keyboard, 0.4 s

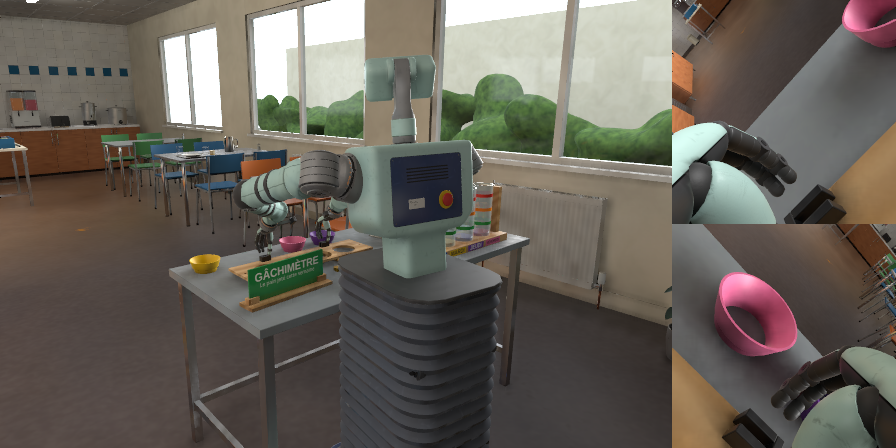R -53 553 1929, 0 100 0, -63 0 78, 38, tips 13 14 104, 18 64 106, 4 65 105. L -267 554 1755, 0 100 0, 63 0 -78, 38, tips 13 -14 104, 18 -65 105, 3 -65 105. Base. Camera 621, 0 25 97, 100 1 0

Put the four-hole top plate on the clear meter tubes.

R> f21 x1 L> d1 f22 s1
